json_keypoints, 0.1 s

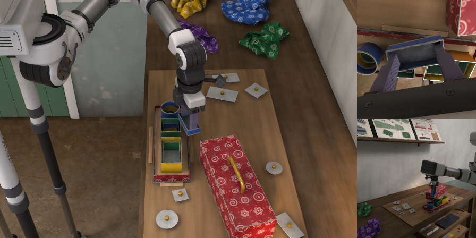R 607 7 121, 0 0 -100, 33 -94 -1, 56. Base. Camera 553 -949 1037, 2 72 -69, 100 -2 0
{"arm": {"points": [607.5, 6.2, 241.2, 594.5, 42.6, 121.4, 619.8, -29.0, 121.0]}, "base": [0.0, 0.0, 0.000]}

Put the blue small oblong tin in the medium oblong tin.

{"arm": {"points": [578.1, -35.0, 238.7, 571.9, 4.0, 118.7, 583.6, -73.9, 118.7]}, "base": [-0.1, 0.1, 0.000]}
